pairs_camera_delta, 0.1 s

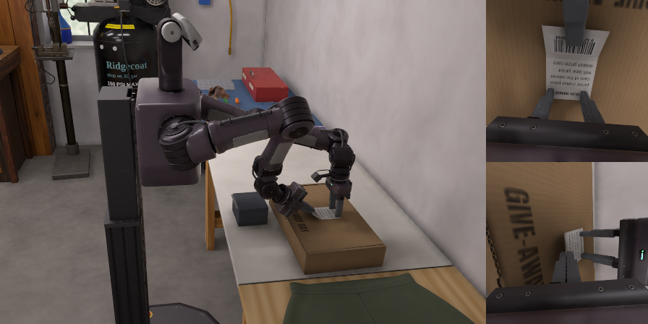R 234 166 1523, 76 41 50, 58 -77 -25, 0. L 326 169 1544, 0 90 44, -20 -43 88, 44. Base. Camera 902, 4 -90 -43

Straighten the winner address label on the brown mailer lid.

R: position x=+3 y=-2 z=-1 rotation rx=+0.1 ry=+0.1 rz=-0.2 grip=+13 | L: position x=+0 y=+2 z=+1 grip=+1 | base forward=+0 left=+0 turn_left=+0.0
